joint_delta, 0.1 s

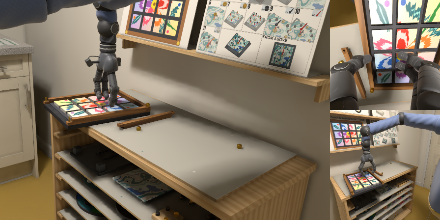R joints 105 24 -111 107 -72 9 109, 717 -39 82, 0 0 -100, 45 89 0, 68, tips 0 -47 176, 15 43 176, -15 43 176. Torso joints 640. Base. Camera -245 -902 493, 80 50 -33, 55 -83 7

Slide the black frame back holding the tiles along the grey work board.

R497472512547504491534505t500499501i500503503m500503503 B500500500
